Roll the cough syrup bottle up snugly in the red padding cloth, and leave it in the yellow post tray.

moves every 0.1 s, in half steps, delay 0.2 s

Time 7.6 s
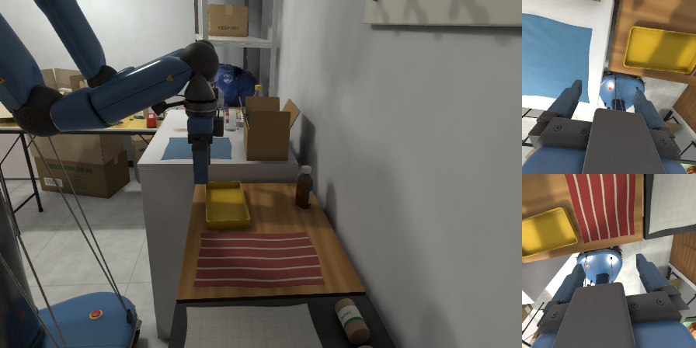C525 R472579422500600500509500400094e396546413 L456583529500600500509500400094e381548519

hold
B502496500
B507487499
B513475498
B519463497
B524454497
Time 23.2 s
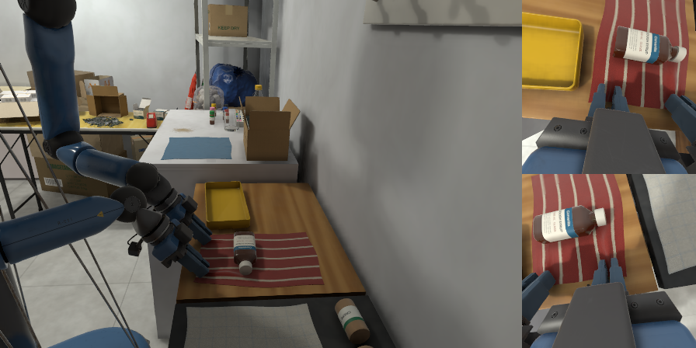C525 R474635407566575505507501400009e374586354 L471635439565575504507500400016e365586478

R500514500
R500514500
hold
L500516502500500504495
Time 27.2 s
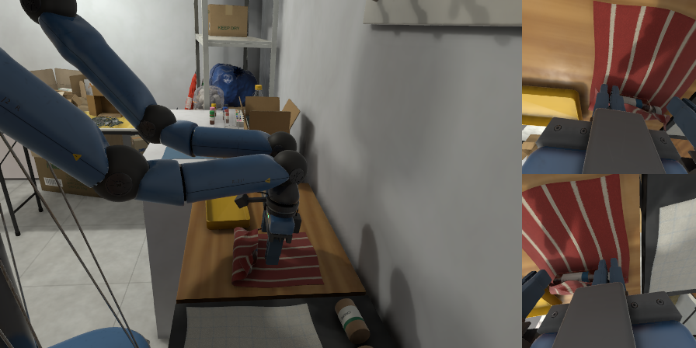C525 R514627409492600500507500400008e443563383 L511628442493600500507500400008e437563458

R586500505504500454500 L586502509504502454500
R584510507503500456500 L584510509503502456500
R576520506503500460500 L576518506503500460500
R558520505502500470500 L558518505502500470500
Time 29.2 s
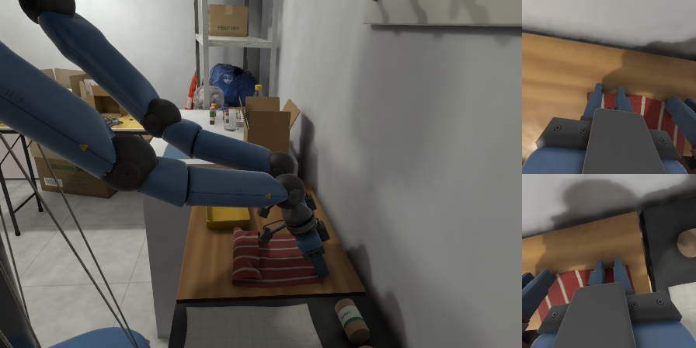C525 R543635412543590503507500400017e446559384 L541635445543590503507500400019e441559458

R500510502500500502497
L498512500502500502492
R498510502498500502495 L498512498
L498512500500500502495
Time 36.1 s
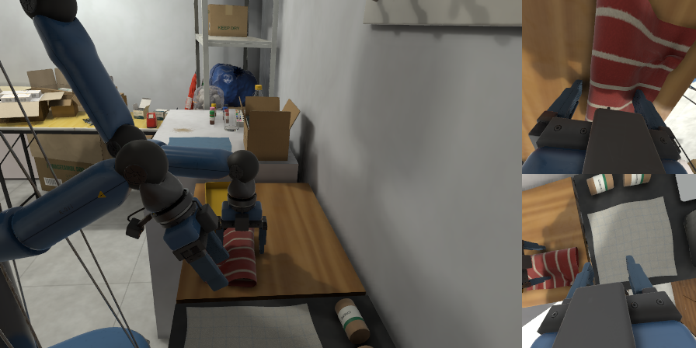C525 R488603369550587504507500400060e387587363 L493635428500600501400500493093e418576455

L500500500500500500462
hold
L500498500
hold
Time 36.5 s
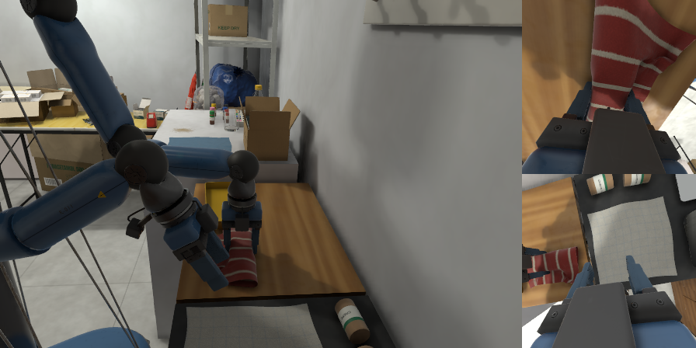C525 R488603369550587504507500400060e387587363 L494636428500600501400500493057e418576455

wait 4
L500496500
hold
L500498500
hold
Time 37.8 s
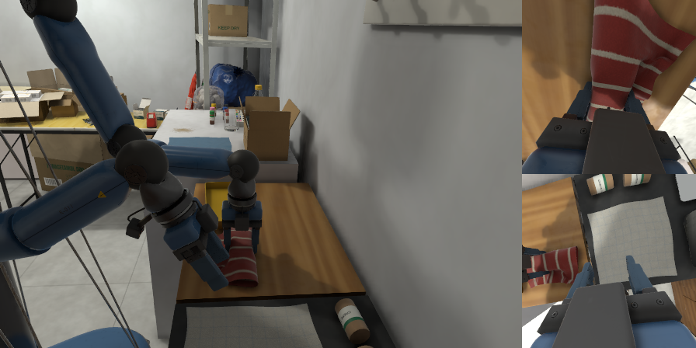C525 R488603369550587504507500400060e387587363 L494635428500600501400500493057e418576455

L510440549500496500500
L514454573500496500500
L517468592500496500500
L518476600500496500500
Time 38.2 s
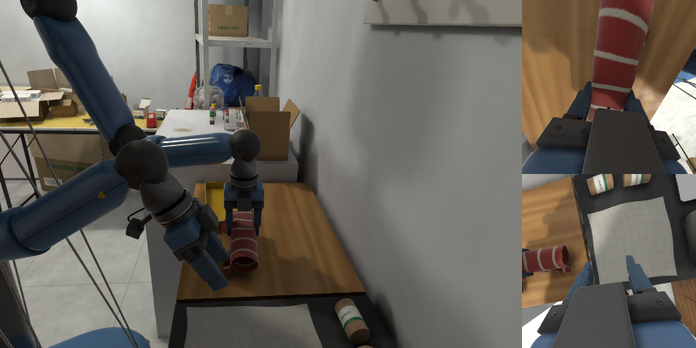C525 R488603369550587504507500400060e387587363 L495623434500600501400500492057e419576457

L518482602500496500500
L518486602500494500500
L516490598
L517494596500496500500
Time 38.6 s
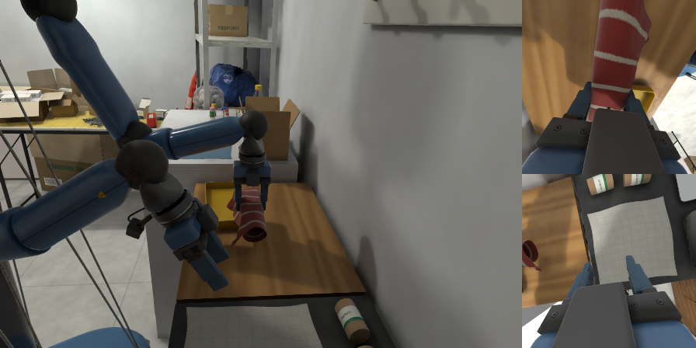C525 R488603369550587504507500400060e387587363 L499618456500600500401500489057e421575465

L519496596500496500500
L519498596500496500500
L515500585
L512498575502496498500
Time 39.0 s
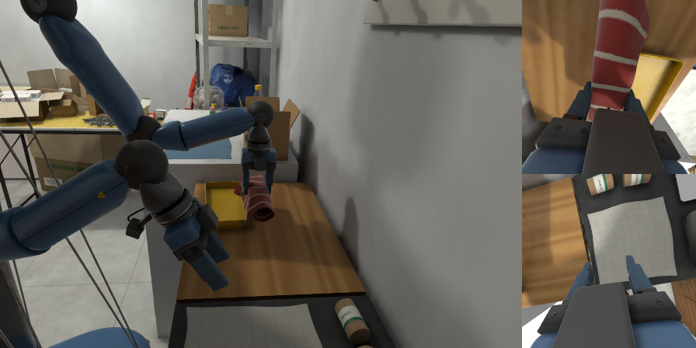C525 R488603369550587504507500400060e387587363 L503617477500600500401500486057e425573473

L508498553
L505496533
L503496514
hold
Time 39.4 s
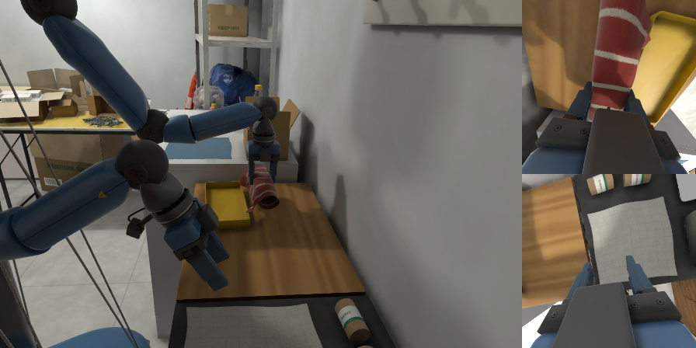C525 R488603369550587504507500400060e387587363 L506617493500600500401500483057e428571479

hold
hold
L498498500
hold
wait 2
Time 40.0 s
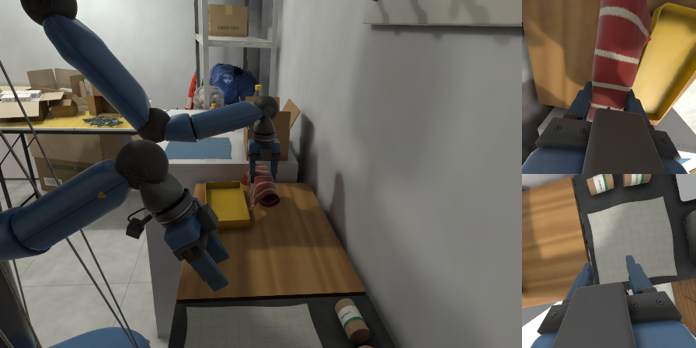C525 R488603369550587504507500400060e387587363 L506617495500600501401501483057e429570480

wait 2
L498510498
L492526497
L474538496
L454540492
L435526489
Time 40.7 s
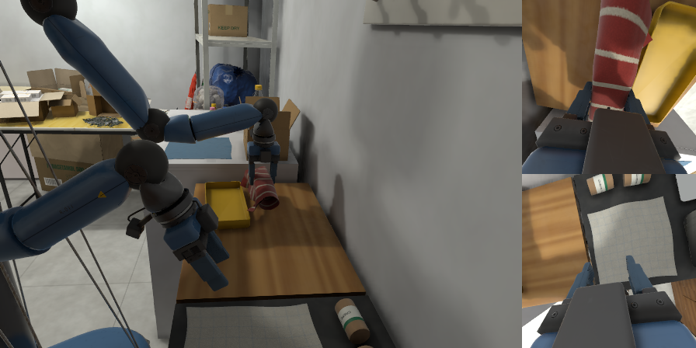C525 R488603369550587504507500400060e387587363 L506620495500600501401501483057e428571480

L421508486
L417502485
L423508486
L441524489
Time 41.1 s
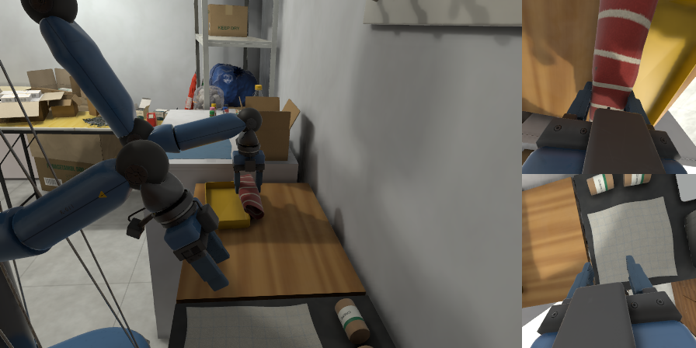C525 R488603369550587504507500400060e387587363 L493626493501600501401501483057e414579478

L460538493
L474532496
L482518497
L490504497
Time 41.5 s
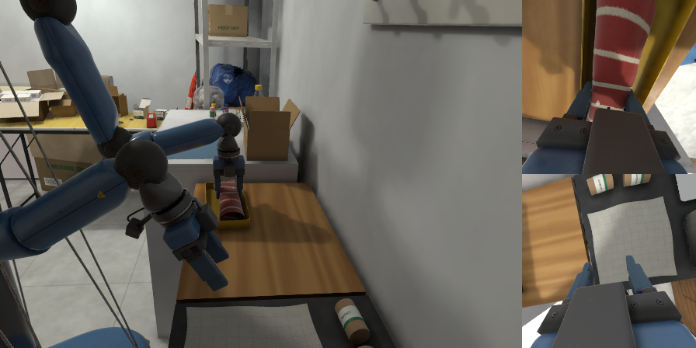C525 R488603369550587504507500400060e387587363 L479631491501600501401501483057e401583475

hold
hold
L500498500
hold
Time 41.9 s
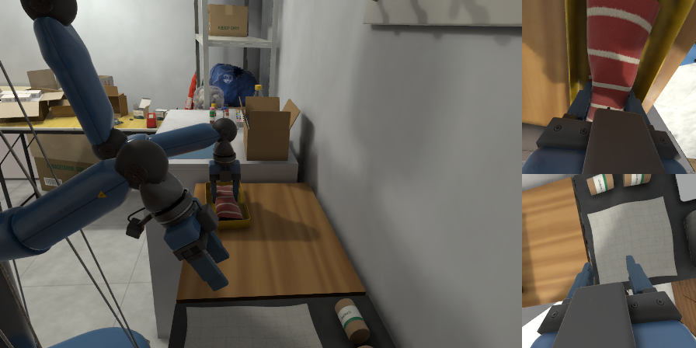C525 R488603369550587504507500400060e387587363 L477634490500600501401501483057e399584475

hold
L500500500500500500515
hold
hold
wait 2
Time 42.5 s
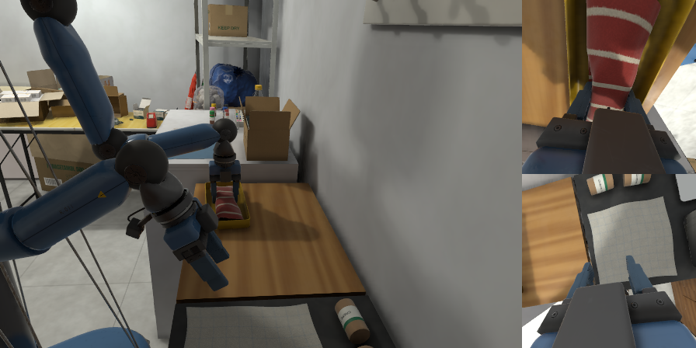C525 R488603369550587504507500400060e387587363 L477634490500600501401500483057e399584475

hold
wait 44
L500492500
L500482500500500498500
L500462500500500494500
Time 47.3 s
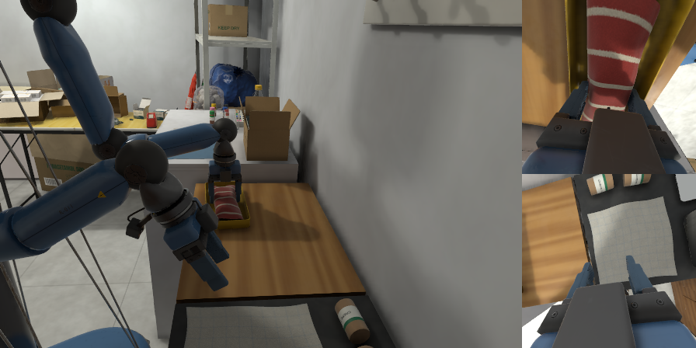C525 R488603369550587504507500400060e387587363 L477634490500600501401500483072e399584475

L502442500501500488500
L504428504504500476500
L501422510509500461500
L490422525509500457500
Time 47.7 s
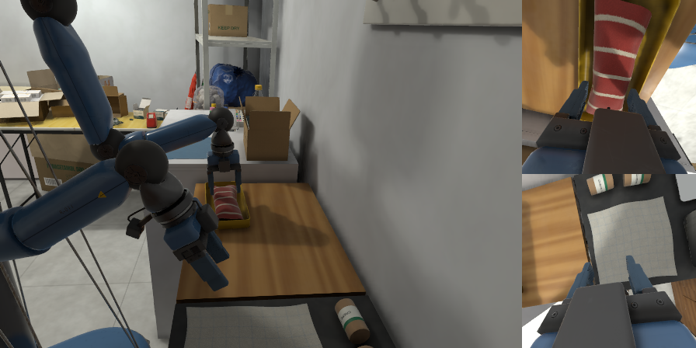C525 R488603369550587504507500400060e387587363 L478624491508600502402508483072e398584474

L468428546507500466500
L457438559506500476500
L455450561503500482500
L464462549503500486500
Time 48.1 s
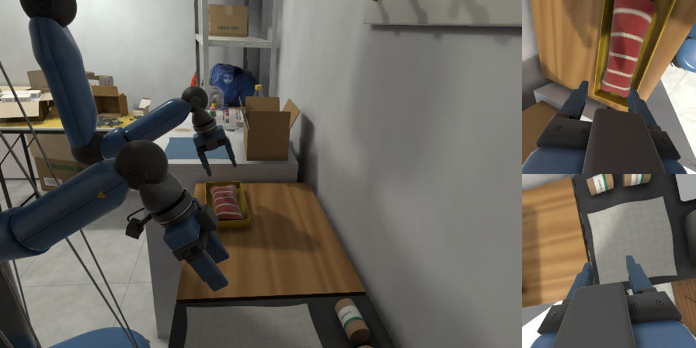C525 R488603369550586504507500400060e387587363 L473607498535594507408535484072e385587473

L478474530503500492500
L487486515502500496500
hold
L500498502
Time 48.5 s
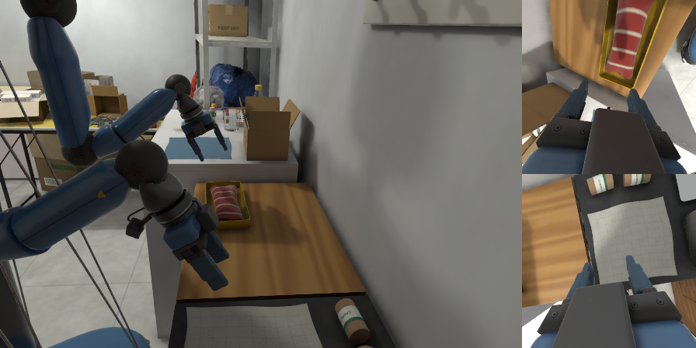C525 R488603369550587504507500400060e387587363 L467600507543590509411544485072e379587472

hold
hold
hold
hold
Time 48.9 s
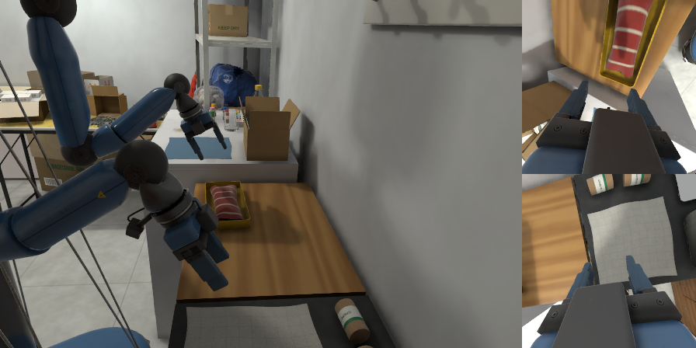C525 R488603369550587504507500400060e387587363 L466599507543590509411544485072e379587471

hold
hold
hold
hold
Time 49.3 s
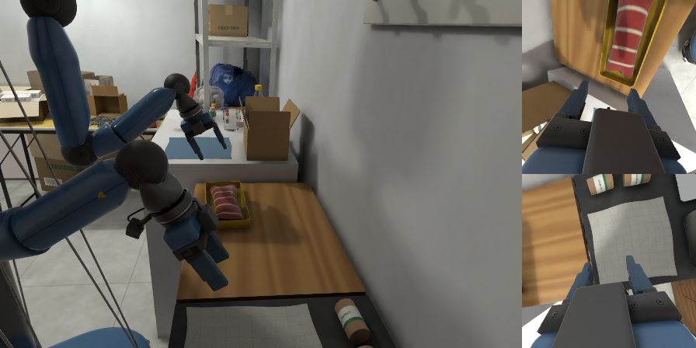C525 R488603369550587504507500400060e387587363 L466599507543590509411544485072e379587471

hold
hold
hold
hold
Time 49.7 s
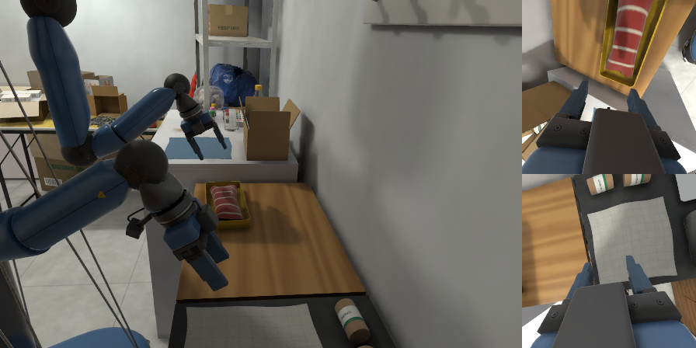C525 R488603369550587504507500400060e387587363 L466599507543590509411544485072e379587471

done
